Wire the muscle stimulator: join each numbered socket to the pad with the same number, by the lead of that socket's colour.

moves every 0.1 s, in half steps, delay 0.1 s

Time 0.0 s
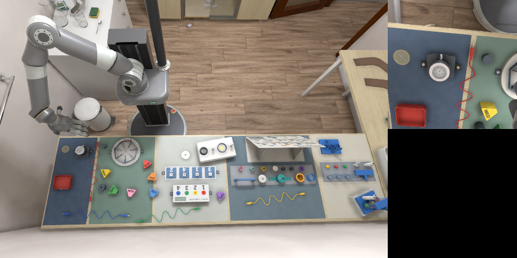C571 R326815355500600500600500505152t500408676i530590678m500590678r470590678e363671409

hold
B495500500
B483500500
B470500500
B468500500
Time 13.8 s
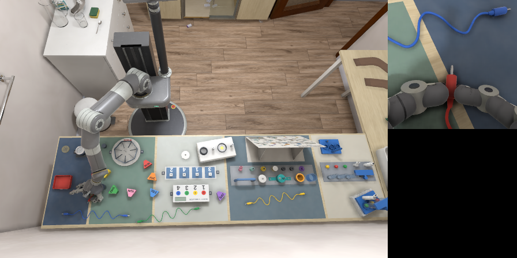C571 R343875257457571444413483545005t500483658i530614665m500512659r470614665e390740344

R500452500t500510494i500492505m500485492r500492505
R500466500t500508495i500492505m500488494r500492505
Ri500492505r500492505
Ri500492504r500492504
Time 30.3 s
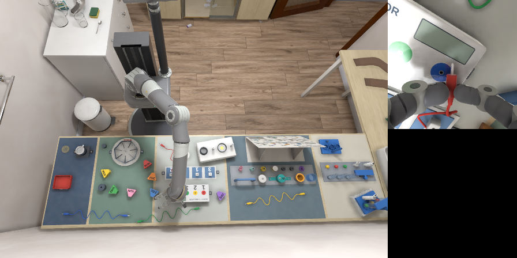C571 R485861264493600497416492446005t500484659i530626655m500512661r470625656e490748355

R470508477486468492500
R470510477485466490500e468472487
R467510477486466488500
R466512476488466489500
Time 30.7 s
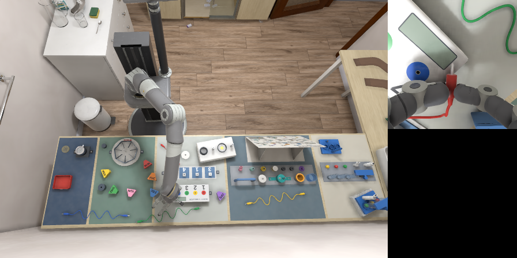C571 R478863259502599486432491427005t500484659i530626655m500512661r470625656e483742352

R465518473489468488500
R467524474490470486500
R472528478491474489500
R478530482494482491500
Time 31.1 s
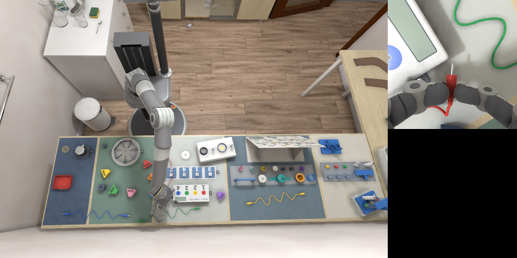C571 R471868253515597480450490414005t500484659i530626655m500512661r470625656e469741344

R486534488498490496500
R492534494
R498522499
hold
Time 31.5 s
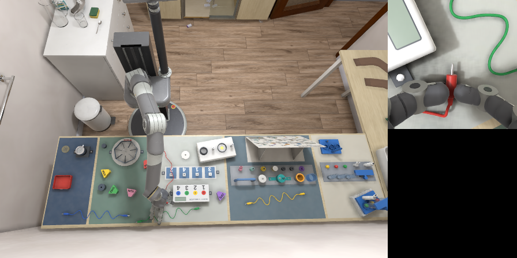C571 R469875251518596480456490411005t500484659i530626655m500512661r470625656e465745340

R497500500
hold
hold
hold
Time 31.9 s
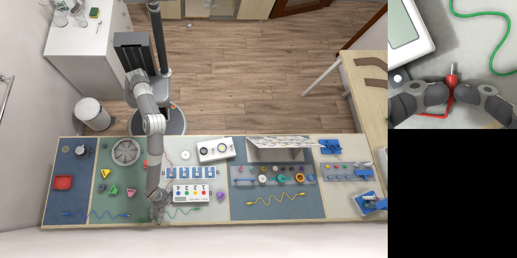C571 R469875251518596480456490411005t500484659i530626655m500512661r470625656e465745340

R498492499498512499500
R495484497498524499500
R490480493500530500500
R485482490500532500500
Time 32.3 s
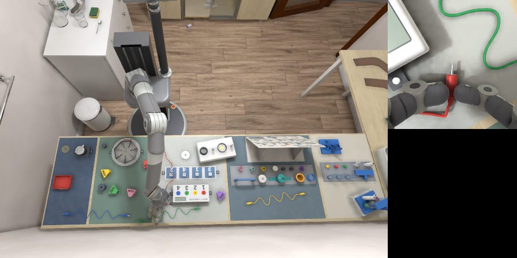C571 R467872250516596477443490418005t500484659i530626655m500512661r470625656e467744342

R480488486500532500500
R480494486500532500500
R480500486500534500500
R481506485500534500500
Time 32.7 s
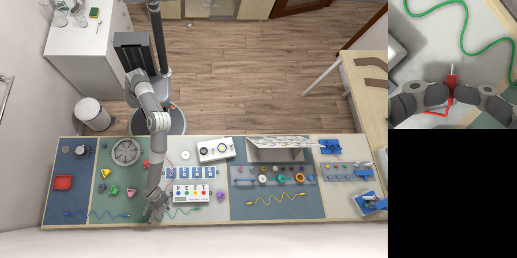C571 R463871247510596474424490435005t500484659i530626655m500512661r470625656e471745343

R483512486500532500500
R487514491499528502500
R492518494499522502500
R497518498500514500500
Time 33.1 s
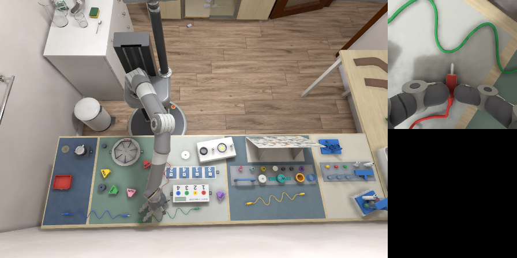C571 R460874244504596473412490453005t500484659i530626655m500512661r470625656e475751343

R498512499500506500500
hold
hold
hold
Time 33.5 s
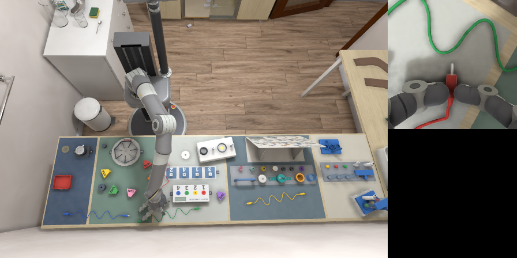C571 R460875244503596472411490456005t500484659i530626655m500512661r470625656e476753343

hold
Rt500507496m500488493
Rt500502499m500496498
Rt500499500m500501500
Rt500498500m500502500
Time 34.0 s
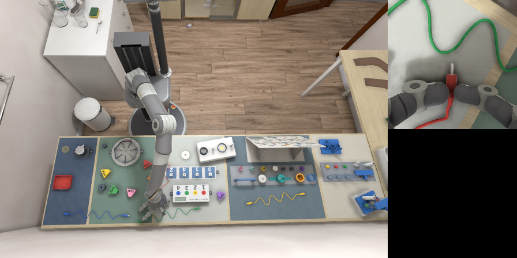C571 R460875244503596472411490455005t500484659i530626655m500512661r470625656e476752343

Rt500496500m500504500
Rt500493500m500508500
Rt500492499i500499501m500509499r500500501
Rt500495499
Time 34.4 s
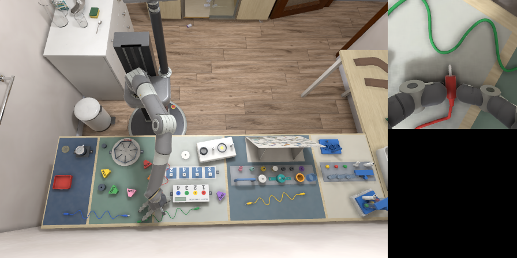C571 R460875244503596472411490455015t500479659i530626655m500518661r470626656e476752343

hold
Ri500499501
hold
hold
R499496502
